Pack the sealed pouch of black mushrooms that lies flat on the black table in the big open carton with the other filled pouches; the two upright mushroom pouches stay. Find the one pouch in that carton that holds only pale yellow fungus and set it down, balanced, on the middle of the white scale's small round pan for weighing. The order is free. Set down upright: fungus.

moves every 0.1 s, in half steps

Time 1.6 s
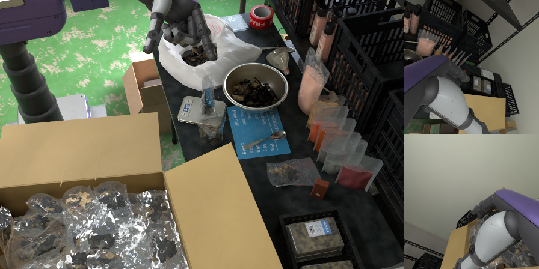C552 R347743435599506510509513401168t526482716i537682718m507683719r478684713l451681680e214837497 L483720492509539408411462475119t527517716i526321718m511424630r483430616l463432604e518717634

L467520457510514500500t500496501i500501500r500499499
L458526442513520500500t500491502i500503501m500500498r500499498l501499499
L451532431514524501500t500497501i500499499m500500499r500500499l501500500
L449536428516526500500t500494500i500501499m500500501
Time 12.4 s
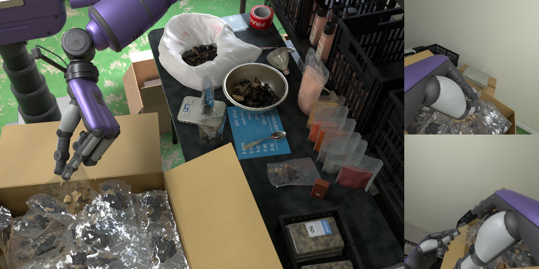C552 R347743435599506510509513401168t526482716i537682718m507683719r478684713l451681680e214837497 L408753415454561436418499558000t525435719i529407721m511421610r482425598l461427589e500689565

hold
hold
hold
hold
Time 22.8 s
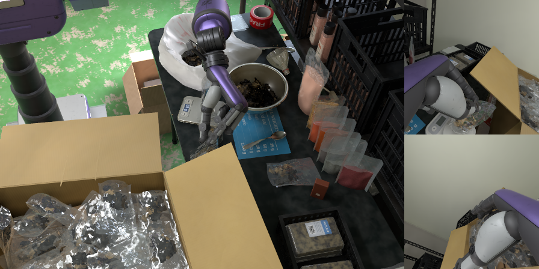C552 R347743435599506510509513401168t526482716i537682718m507683719r478684713l451681680e214837497 L504802477458562434416500554000t527435719i529410720m511421610r482425598l461427589e501778668

hold
hold
hold
hold
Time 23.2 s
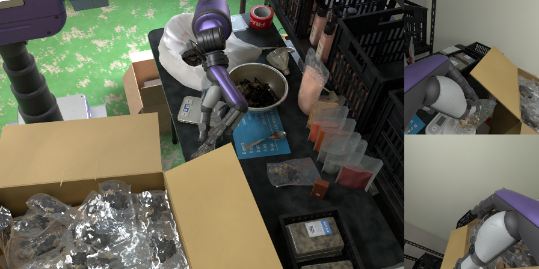C552 R347743435599506510509513401168t526482716i537682718m507683719r478684713l451681680e214837497 L504802477458562434416500554000t530434719i529409720m511421610r482425598l461427589e501778668

hold
hold
hold
hold
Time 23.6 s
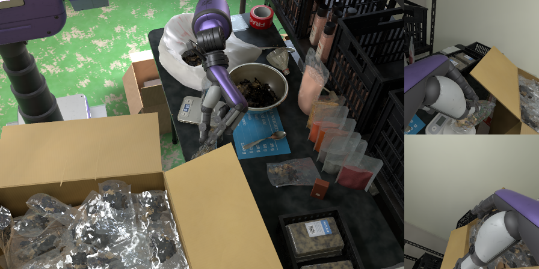C552 R347743435599506510509513401168t526482716i537682718m507683719r478684713l451681680e214837497 L504802477458562434416500554000t526436719i529410720m511421610r482425598l461427589e501778668

hold
hold
hold
hold
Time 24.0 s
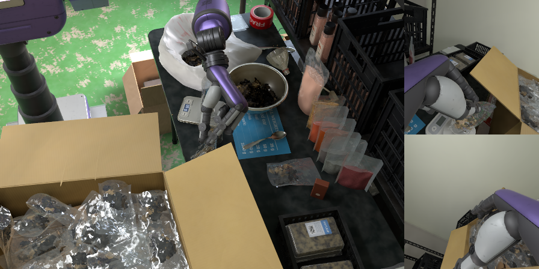C552 R347743435599506510509513401168t526482716i537682718m507683719r478684713l451681680e214837497 L504802477458562434416500554000t525437719i530411720m511421610r482425598l461427589e501778668

hold
Lt502485496
hold
Li501507498
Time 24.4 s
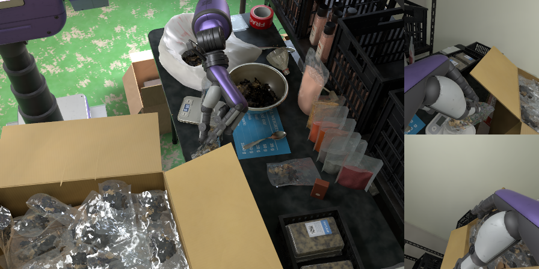C552 R347743435599506510509513401168t526482716i537682718m507683719r478684713l451681680e214837497 L504802477458562434416500554000t525437719i530411719m511421610r482425598l461427589e501778668

hold
hold
hold
hold
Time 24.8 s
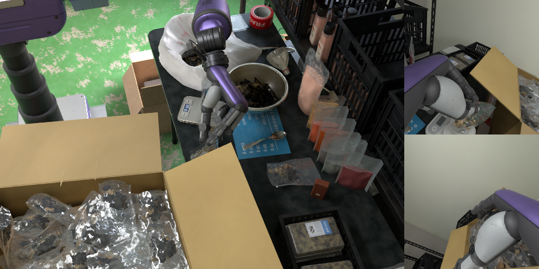C552 R347743435599506510509513401168t526482716i537682718m507683719r478684713l451681680e214837497 L504802477458562434416500554000t523436719i530411720m511421610r482425598l461427589e501778668

hold
hold
hold
hold
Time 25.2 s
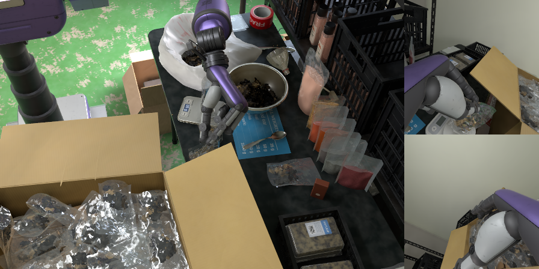C552 R347743435599506510509513401168t526482716i537682718m507683719r478684713l451681680e214837497 L504802477458562434416500554000t523436719i530411720m511421610r482425598l461427589e501778668

hold
hold
hold
hold
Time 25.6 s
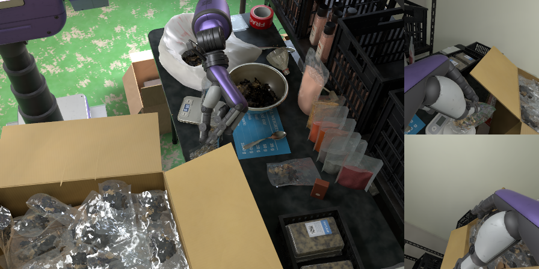C552 R347743435599506510509513401168t526482716i537682718m507683719r478684713l451681680e214837497 L504802477458562434416500554000t523436719i530411720m511421610r482425598l461427589e501778668

hold
hold
hold
hold
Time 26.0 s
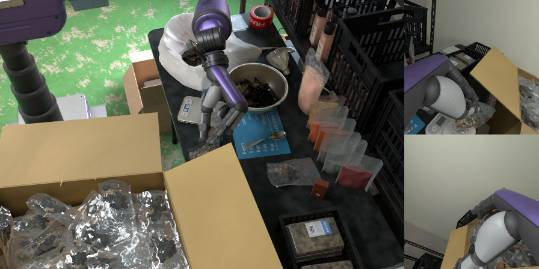C552 R347743435599506510509513401168t526482716i537682718m507683719r478684713l451681680e214837497 L504802477458562434416500554000t522436719i530411720m511421610r482425598l461427589e501778668

hold
hold
hold
hold
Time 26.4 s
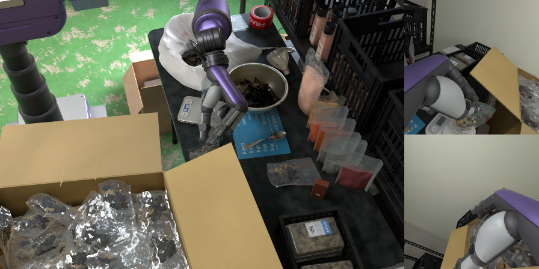C552 R347743435599506510509513401168t526482716i537682718m507683719r478684713l451681680e214837497 L504802477458562434416500554000t523436719i530411720m511421610r482425598l461427589e501778668

hold
hold
hold
hold
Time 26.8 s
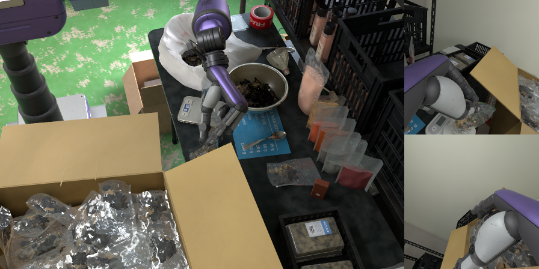C552 R347743435599506510509513401168t526482716i537682718m507683719r478684713l451681680e214837497 L504802477458562434416500554000t523436719i530411720m511421610r482425598l461427589e501778668

hold
hold
hold
hold
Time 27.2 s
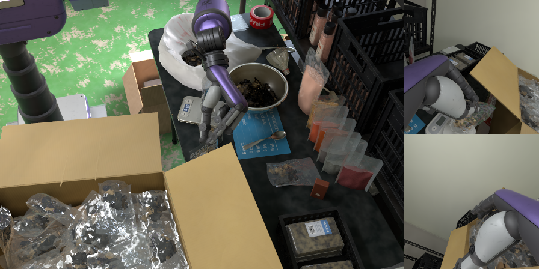C552 R347743435599506510509513401168t526482716i537682718m507683719r478684713l451681680e214837497 L504802477458562434416500554000t523436719i530411720m511421610r482425598l461427589e501778668

hold
hold
hold
hold
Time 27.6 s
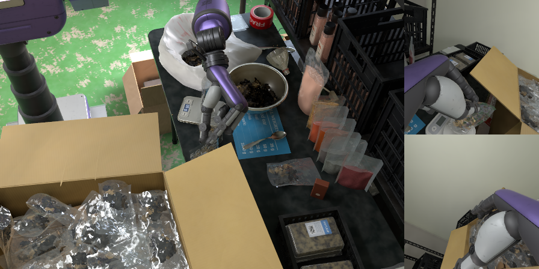C552 R347743435599506510509513401168t526482716i537682718m507683719r478684713l451681680e214837497 L504802477458562434416500554000t523436719i530411720m511421610r482425598l461427589e501778668

hold
hold
hold
hold
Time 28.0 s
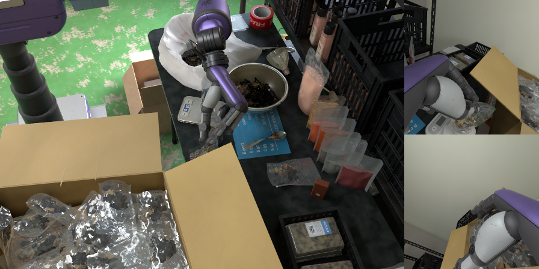C552 R347743435599506510509513401168t526482716i537682718m507683719r478684713l451681680e214837497 L504802477458562434416500554000t522436719i530411720m511421610r482425598l461427589e501778668

hold
hold
hold
hold
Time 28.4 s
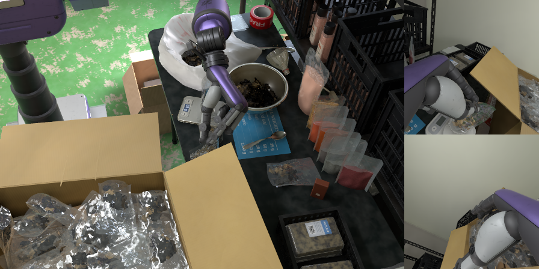C552 R347743435599506510509513401168t526482716i537682718m507683719r478684713l451681680e214837497 L504802477458562434416500554000t522436719i530411720m511421610r482425598l461427589e501778668

hold
hold
hold
hold
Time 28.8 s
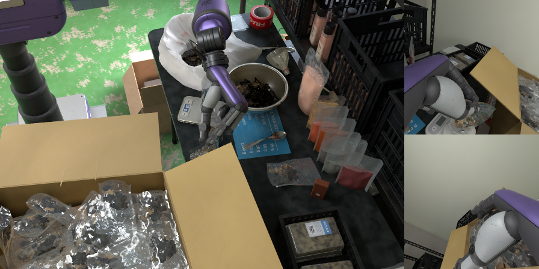C552 R347743435599506510509513401168t526482716i537682718m507683719r478684713l451681680e214837497 L504802477458562434416500554000t522436719i530411720m511421610r482425598l461427589e501778668

hold
hold
hold
hold
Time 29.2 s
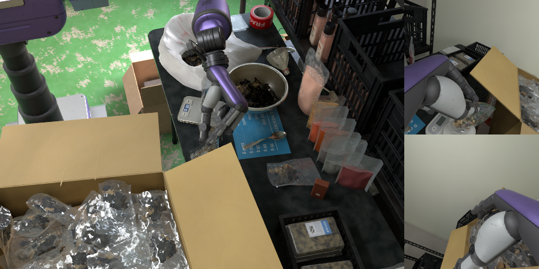C552 R347743435599506510509513401168t526482716i537682718m507683719r478684713l451681680e214837497 L504802477458562434416500554000t522436719i530411720m511421610r482425598l461427589e501778668

L498498504
L495498507
L494498508
L494498508
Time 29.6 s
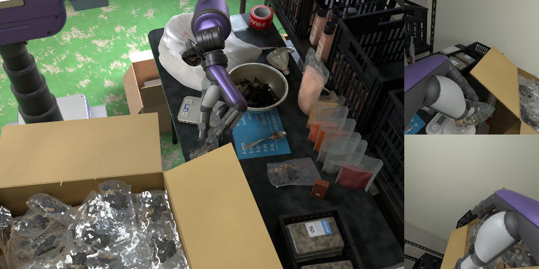C552 R347743435599506510509513401168t526482716i537682718m507683719r478684713l451681680e214837497 L503802478458562434416500554000t522436719i530411720m511421610r482425598l461427589e500779669

L494500508
L495500509
L496498508
L495498507
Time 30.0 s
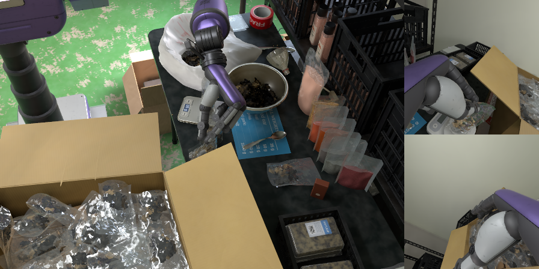C552 R347743435599506510509513401168t526482716i537682718m507683719r478684713l451681680e214837497 L502803479458562434416500554000t522436719i530411720m511421610r482425598l461427589e499780670

L495502504
L497508503
L500510503
L500512503
